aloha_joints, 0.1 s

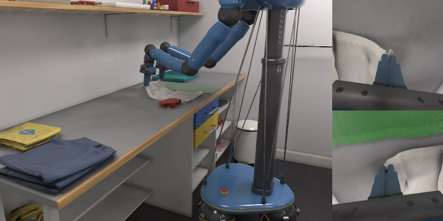R joints -11 34 79 -2 -103 -80, 647 -114 893, 17 0 -99, -99 0 -17, 5. L joints -13 34 78 -2 -103 -78, 646 95 893, 17 0 -99, 99 0 17, 4. Torso joints 644. Base. Camera -325 1686 1273, 44 -85 -29, -89 -46 -2
[-0.225, 0.591, 1.368, -0.039, -1.790, -1.359, 0.04, -0.191, 0.586, 1.379, -0.034, -1.799, -1.388, 0.05, 0.644, 0.000, 0.000, 0.000]

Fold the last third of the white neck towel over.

[-0.236, 0.516, 1.560, -0.060, -1.830, -1.359, 0.00, -0.204, 0.509, 1.573, -0.053, -1.840, -1.384, 0.03, 0.644, 0.000, 0.000, 0.000]
